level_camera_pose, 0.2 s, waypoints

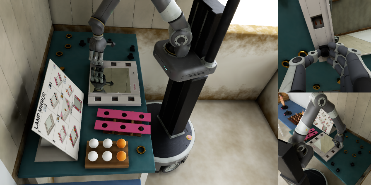R -147 1023 1205, 0 100 1, -18 1 -98, 22, tips 0 -22 176, 30 19 177, 0 23 178, -30 19 177. Base. Camera 1923, 8 73 68, 99 -11 0
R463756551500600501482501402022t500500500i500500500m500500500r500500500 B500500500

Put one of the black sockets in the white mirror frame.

R464756552499600498482498402024t500499500m500501500
